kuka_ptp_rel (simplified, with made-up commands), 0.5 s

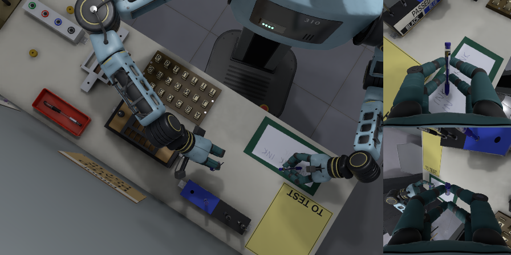R joints 92 51 -100 106 116 -45 133, 484 -58 191, 9 67 -74, 0 -74 -67, 3, tips 18 -8 131, 19 11 131, -19 6 130, -19 -4 130. L joints -4 20 4 116 59 -90 35, 430 175 71, 25 -63 -73, -93 -36 0, 3, tips 19 10 130, 19 -9 130, -19 -9 131, -19 10 130. Torso joints 711. Base. Camera 525 -109 1186, -11 -4 -99, -32 95 -1

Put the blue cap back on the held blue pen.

R: GRIP(0.0)
L: PTP_REL {A1 -2.52, A2 -0.01, A3 0.64, A4 1.38, A5 0.06, A6 0.74, A7 -0.70}
L: GRIP(0.0)
